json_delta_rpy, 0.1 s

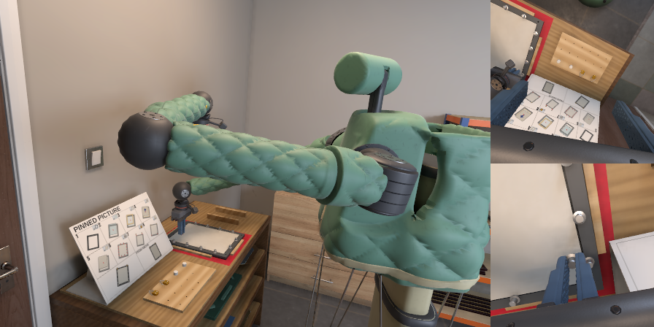R 781 -338 82, 0 0 -100, 20 98 0, 10. L 633 -98 511, 0 0 -100, 0 100 0, 110. Base. Camera 317 983 794, 13 -96 -25, -99 -15 6

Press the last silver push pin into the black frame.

{"right": {"position": {"x": 14.4, "y": -14.3, "z": -1.9}, "grip": 0.00}}
